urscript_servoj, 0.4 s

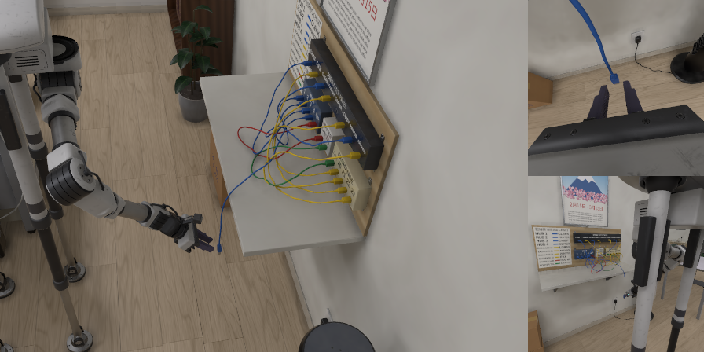R joints 92 87 -145 111 -25 -27 -67, 607 -271 592, 71 -6 -70, -8 -100 0, 27. Torso joints 598. Base. Camera 340 -1372 1988, 26 68 -69, 95 -29 8
servoj([1.6127, 1.5175, -2.5369, 1.9307, -0.4449, -0.4668, -1.1651])
rq_move(193)
set_torso([0.598])
set_base([0.000, 0.000, 0.0000])

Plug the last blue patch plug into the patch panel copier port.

servoj([1.5697, 1.4504, -2.5240, 1.8401, -0.4539, -0.4588, -1.1599])
set_base([0.000, 0.000, -0.0003])
